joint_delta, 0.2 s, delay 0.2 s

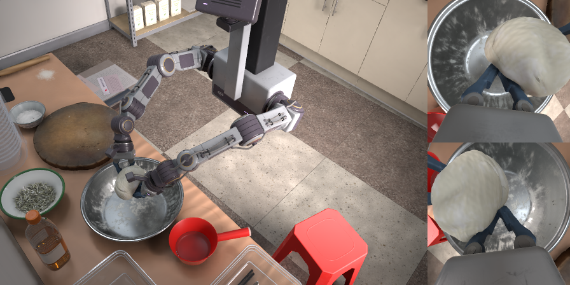R joints 114 -1 32 51 4 -37 138, 600 -15 859, 39 48 -79, 73 -68 -6, 0. L joints 115 5 28 54 0 -38 137, 606 72 859, 39 -48 -79, -72 -69 6, 0. Torso joints 319. Base. Camera 945 727 1897, -49 -47 -74, -73 68 6

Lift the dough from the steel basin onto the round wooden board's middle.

R498497501495501499503500 L498495503495501500503500 B500444421
